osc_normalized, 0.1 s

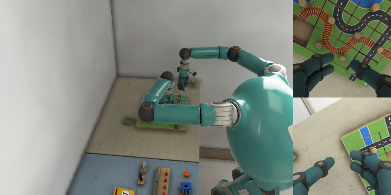R 598 -88 71, -1 0 -100, -29 96 1, 27, tips 0 -22 146, 12 22 147, -12 21 147. L 474 192 71, -1 3 -100, -39 -92 -2, 27, tips 0 23 146, 12 -22 146, -12 -22 146. Base. Camera -578 1251 1199, 62 -54 -56, -67 -74 -2

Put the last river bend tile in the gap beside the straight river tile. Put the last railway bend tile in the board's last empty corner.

[0.062, -0.168, -0.001, 0.003, -0.002, -0.180, 0.57, 0.000, 0.000, 0.000, 0.000, 0.000, 0.000, 0.000, 0.000, 0.000, 0.140, 0.111, 0.001, 0.000, 0.000, 0.000, 0.56, 0.000, 0.000, 0.000, 0.000, 0.000, 0.000, 0.000, 0.000, 0.000, 0.000, 0.000, 0.000]
